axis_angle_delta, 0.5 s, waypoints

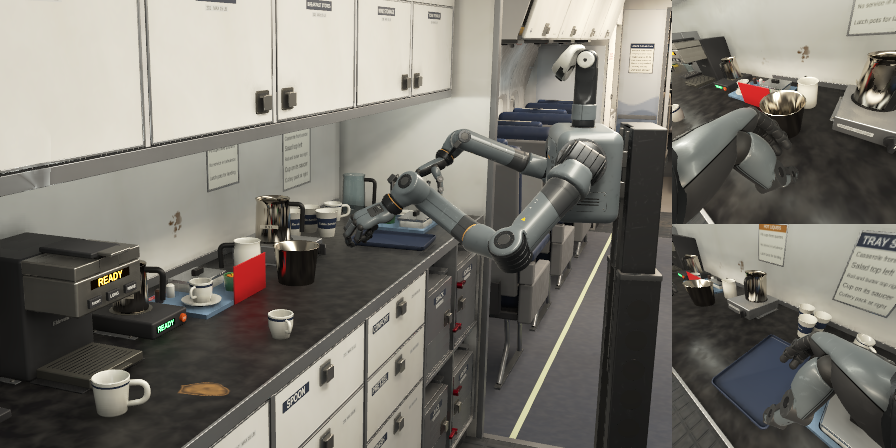R 489 -415 154, -3 46 -89, 100 5 -1, 71, tips 16 3 123, 28 90 125, 6 91 125, -13 40 67. L 660 109 114, 29 -41 -87, -82 -57 0, 27, tips 17 -25 123, 25 -68 125, 6 -69 125, -13 -40 67. Base. Camera 395 2415 664, 14 -97 -21, -99 -14 0

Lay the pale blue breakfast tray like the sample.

right gripper: 7.1; thumb: 0.0 0.0 0.0; index: 0.0 0.0 0.0; middle: 0.0 0.0 -0.1; ring: 0.0 0.0 0.0
left position: 0.0 0.0 -0.1; thumb: 0.0 0.0 0.0; index: 0.0 0.1 0.0; middle: 0.0 0.0 0.0; ring: 0.0 0.0 0.0
base: -3.7 -0.4 13.5
